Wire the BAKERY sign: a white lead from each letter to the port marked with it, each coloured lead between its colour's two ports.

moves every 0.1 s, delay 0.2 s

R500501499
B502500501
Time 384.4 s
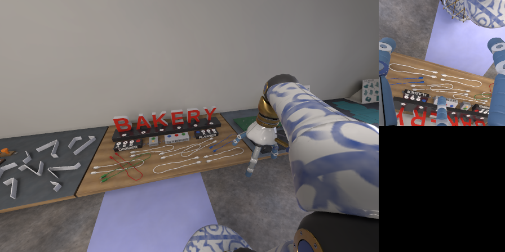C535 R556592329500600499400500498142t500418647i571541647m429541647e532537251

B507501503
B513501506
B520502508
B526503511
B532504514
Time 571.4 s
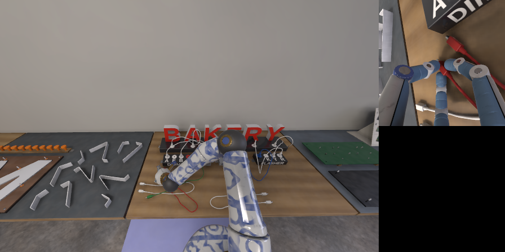C535 R453675369460566564535575444010t500489645i512506646m487506646e535576331

R500483500
R500478499t500501499m508498496
R500479499
R500484500
R500492500
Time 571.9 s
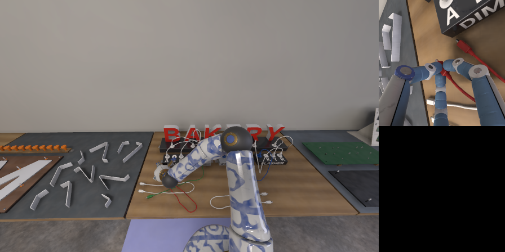C535 R453666369460566564535575445007t500492644i511504645m488505645e536569326

R500498500
hold
hold
hold
R502493498t500503498i490497494m510497495
R504482496500499501500t500509495i483493489m517493490
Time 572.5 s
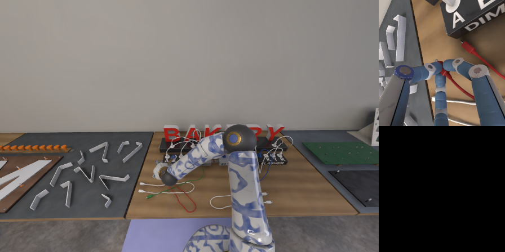C535 R453663369460566564535575445007t500491644i511504645m488505645e536565323

R508465493499497505500t500512493i479491486m521491486
R512451490497494509500t500511494m522491486
R515442487496491513500
R517439485495489515500t500509495i479491486
R518438486493487517500
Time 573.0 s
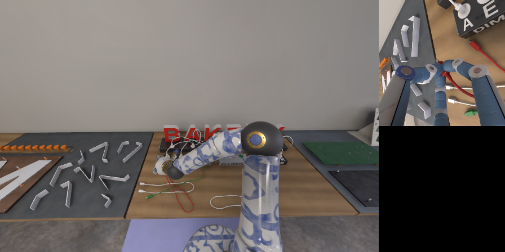C535 R457643364448562559530578445004t500494642i511504644m488504644e548552306

R518438486493486519500
R519437486493485521500i479492486
R520437485493485522500
R520437484493484523500
R520437483493484524500
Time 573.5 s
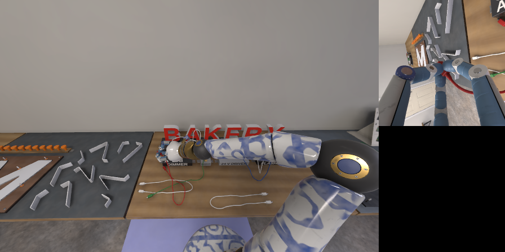C535 R466609356418545536517579441004t500494642i510504644m488504644e576553286

R520437483493484523500
R520438483493485522500e532528501
R520439483494486521500
R521438483494487520500
R520438482494488517500t500508495i478492486m522492486
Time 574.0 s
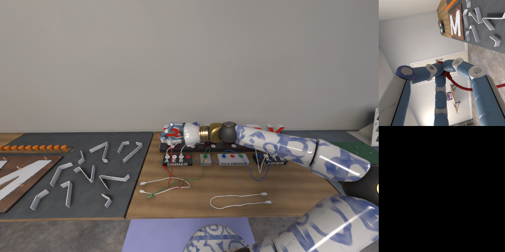C535 R474579347402516511505576435004t500494642i511504644m488504644e592563282

R519439482497490515500
R518442483505494511500
R517446484514497507500i478493486e503501492
R514452485526500504500e503502495
R513457487536502504500m523492486
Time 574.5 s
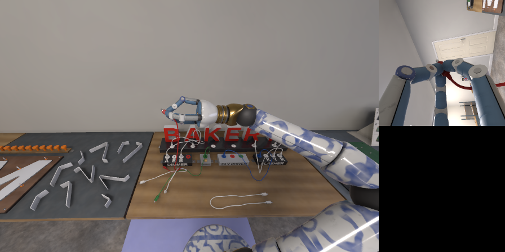C535 R484547337400493495498576435004t500494642i511504644m488504644e597568280

R513460488541503504500t500508496
R512460488542503504500
R512461488542503504500
R514464489542504504500m523493485
R521475495541504503500
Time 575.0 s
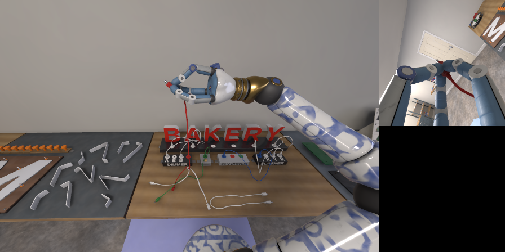C535 R491524330401492494492600498004t500494643i510504644m488504645e598568278

R530488502541503503500
R535504511541503503500e513527518
R536515515540503503500i477493486
R535520516533503503500
R535519516524502502500t500507496m524493485
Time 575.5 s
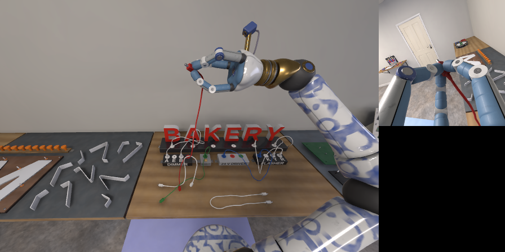C535 R505516330401491494490573568004t500495643i510504644m488505645e601574283

R536518516513501500500
R537516516
R538514516i477493485
R538512516e502503499
R538511517e501501500
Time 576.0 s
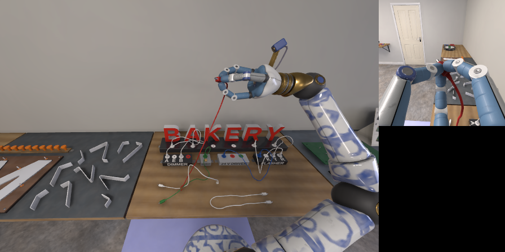C535 R526526340401491494490549586004t500495643i510505645m488505645e607588288

R538510516
R538510517
R538510517m525493484
R535508515
R531507514t500506496
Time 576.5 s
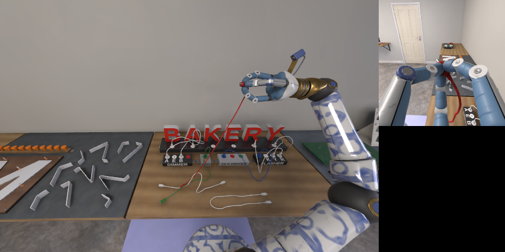C535 R547531348401491494490550586004t500495643i510505645m488505645e607590290

R521505510
R512504506
R505502502t500506497
R502501501
hold
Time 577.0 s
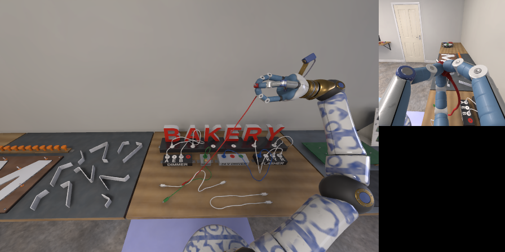C535 R557534353401491494490550586004t500495642i510505645m488505645e605590295

hold
hold
hold
hold
hold
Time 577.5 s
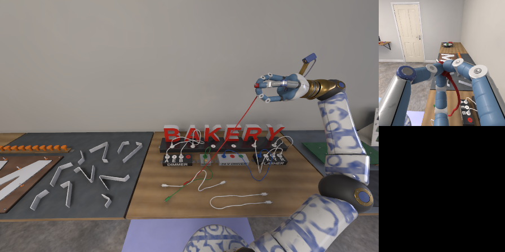C535 R557533353401491494490550586004t500495643i510505645m488505645e605590295

Ri476493484m526493483
Rt500505497
hold
hold
hold
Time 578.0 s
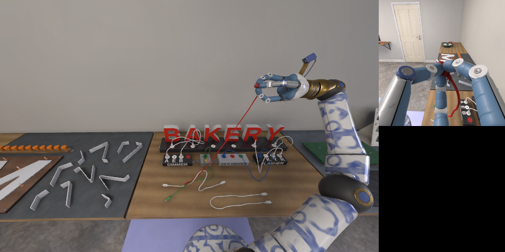C535 R557533353401491494490550586004t500494643i510505645m488505645e605590295

Rm526494483
hold
R497501499
R491500498
R481498496500500499500
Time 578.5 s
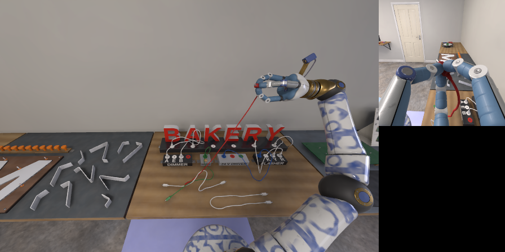C535 R557534353401491494490550586004t500495643i510505645m489505645e605590294

R469497493500500498500e501498496
R460497491501500497500e500496496
R456496491501500496500e498491495
R454495491500500495500e495486496
R453495490500500494500t500504498e493484497
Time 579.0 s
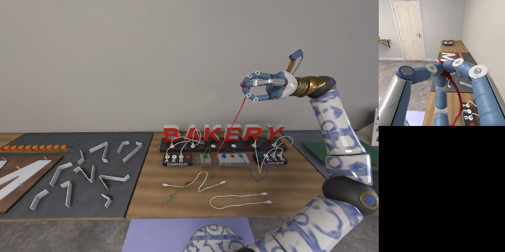C535 R540531350400496494492549587004t500495643i510505645m489505645e605587292

R452496490501500494500
R452496490501500494500
R453496490500501494500
R453496490500501495500
R453495490500500495500
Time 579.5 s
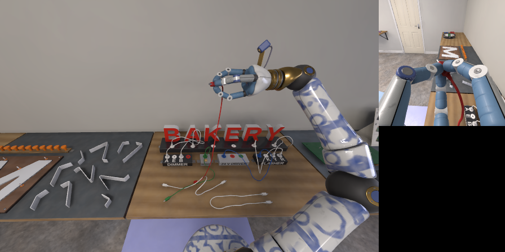C535 R517529345400506493497549587004t500494643i510505645m489505645e602580291

R453495491501500495500e482480505
R456496491501500496500e482482505
R462497492500500497500e484484503
R468497493498501497500e485485501
R472496494496501498500i475493484e486486500
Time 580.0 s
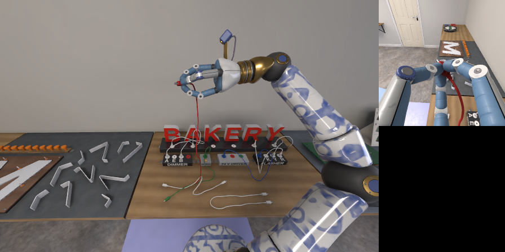C535 R492527340401515493502549587004t500494643i510505645m489505645e591567293

R477492496488502499500e484485498
R482486499478504499500e481482495
R487480501471506498500e478480494
R493477503468506498500e477480494
R496475504468506498500e476481495
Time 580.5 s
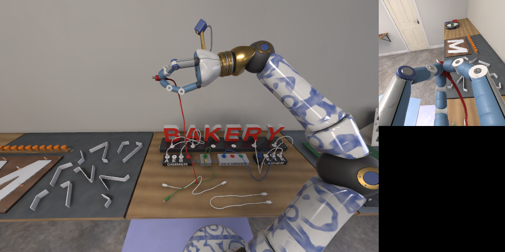C535 R481522339402517494507568573004t500494643i510505645m489505645e584561292

R497475504468506498500e475483497
R497476500468506498500t500503498e475485497
R497476495468506499500
R497479490470506499500
R497484486472505498500
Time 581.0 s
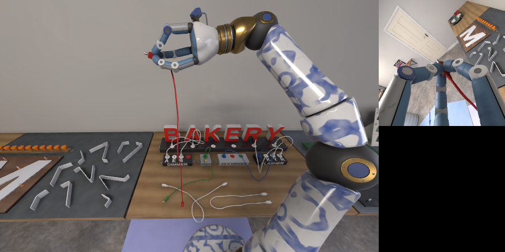C535 R479508340402518494516596521004t500494643i510505645m489505645e571551290

R498489486478504499500
R499494490488502500500
R500498494
Rt500503499
hold
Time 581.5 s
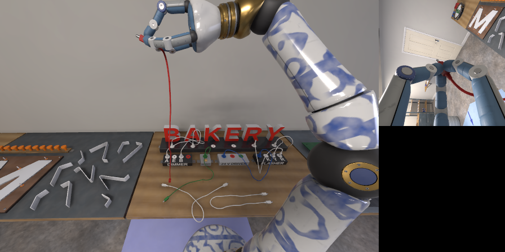C535 R477501334402517494518597484004t500494643i510505645m489505644e565546284

hold
Ri475494484m527494482
hold
hold
Ri476494484m526494483
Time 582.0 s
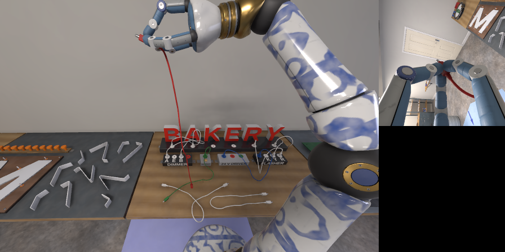C535 R477501334402517494518597484004t500494643i510505645m489505644e565546284

hold
hold
Ri475494484
hold
hold
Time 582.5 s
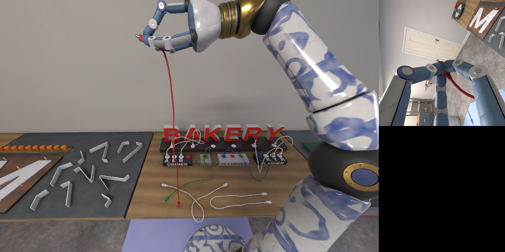C535 R477501334402517494518597484004t500494643i510505645m489505644e565546284

hold
hold
hold
hold
hold
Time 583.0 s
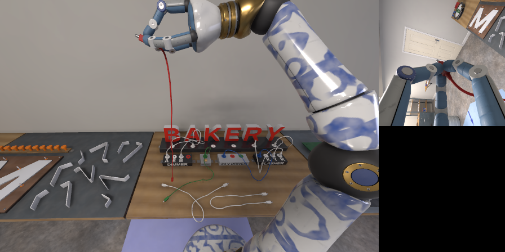C535 R477501334402517494518597484004t500494643i510505645m489505644e565546284

hold
hold
hold
hold
hold
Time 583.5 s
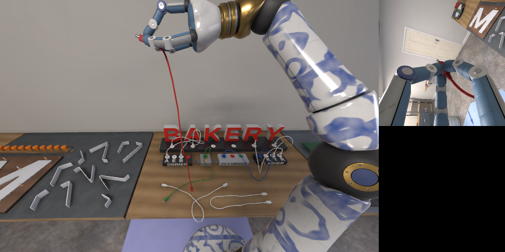C535 R477501334402517494518597484004t500494643i510505645m489505644e565546284

hold
hold
hold
Rt500502499m527494482
hold
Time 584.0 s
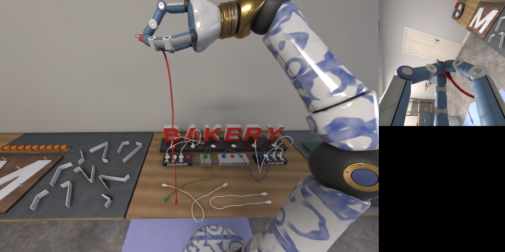C535 R477501334402517494518597484004t500494643i510505645m489505644e565546284

hold
Ri475495485
hold
hold
Ri475494484
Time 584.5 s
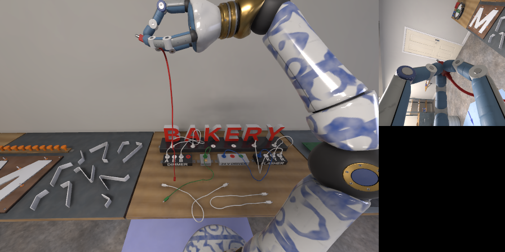C535 R477501334402517494518597484004t500494643i510505645m489505644e565546284

hold
hold
hold
hold
hold
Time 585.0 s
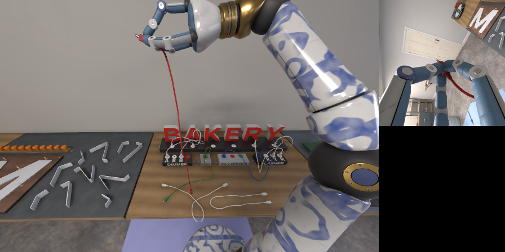C535 R477501334402517494518597484004t500494643i510505645m489505644e565546284

Ri475495484
hold
hold
hold
hold
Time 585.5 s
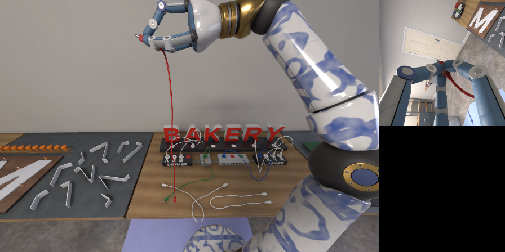C535 R477501334402517494518597484004t500494643i510505645m489505644e565546284

hold
hold
hold
hold
hold
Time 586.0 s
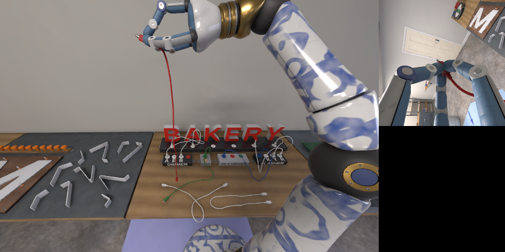C535 R477501334402517494518597484004t500494643i510505645m489505644e565546284

hold
hold
hold
hold
hold
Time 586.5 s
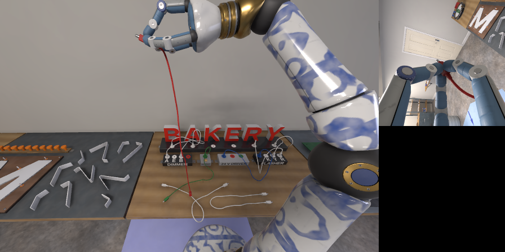C535 R477501334402517494518597484004t500494643i510505645m489505644e565546284

hold
hold
hold
hold
hold
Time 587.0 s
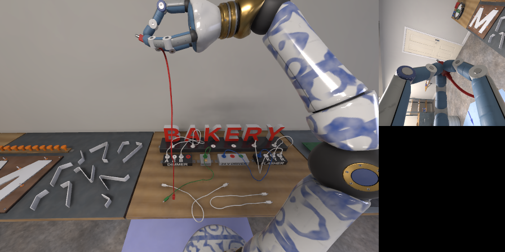C535 R477501334402517494518597484004t500494643i510505645m489505644e565546284

hold
hold
Rt500501500
hold
hold
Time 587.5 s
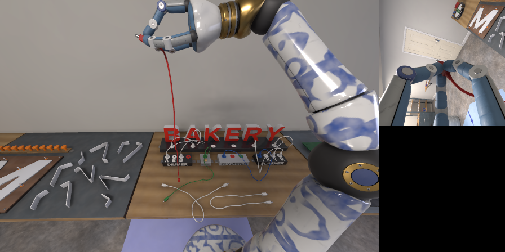C535 R477501334402517494518597484004t500494643i510505645m489505644e565546284

Rt500502499
hold
hold
hold
hold
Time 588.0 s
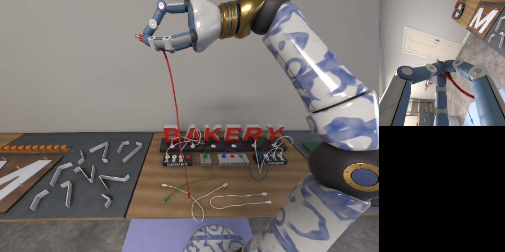C535 R477501334402517494518597484004t500494643i510505645m489505644e565546284

hold
hold
Ri474495484
hold
hold
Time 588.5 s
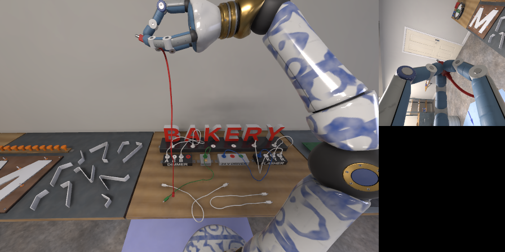C535 R477501334402517494518597484004t500494643i510505645m489505644e565546284

hold
hold
hold
hold
hold
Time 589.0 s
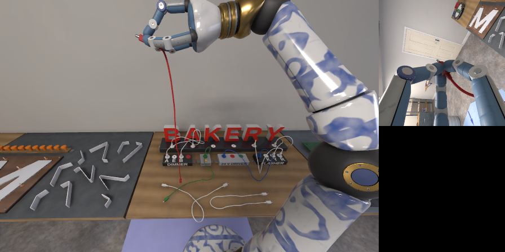C535 R477501334402517494518597484004t500494643i510505645m489505644e565546284

hold
hold
Ri475496484
hold
hold
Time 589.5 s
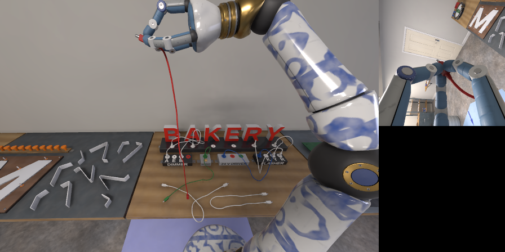C535 R477501334402517494518597484004t500494643i510505645m489505644e565546284

hold
hold
hold
Rt500501500
hold
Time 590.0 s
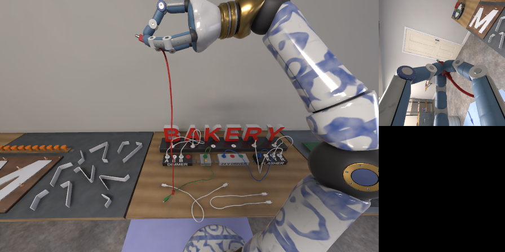C535 R477501334402517494518597484004t500494643i510505645m489505644e565546284

hold
hold
hold
hold
hold
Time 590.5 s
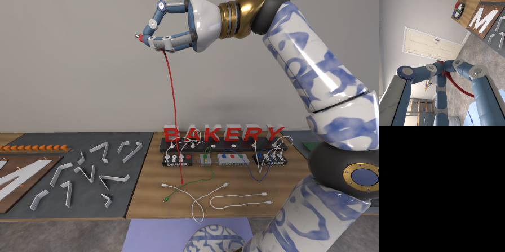C535 R477501334402517494518597484004t500494644i510505645m489505644e565546284

hold
hold
hold
Ri474496484
hold
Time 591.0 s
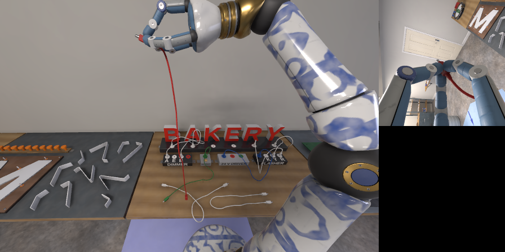C535 R477501334402517494518597484004t500494644i510505645m489505644e565546284

hold
Ri475496484
hold
Rm526495483
hold
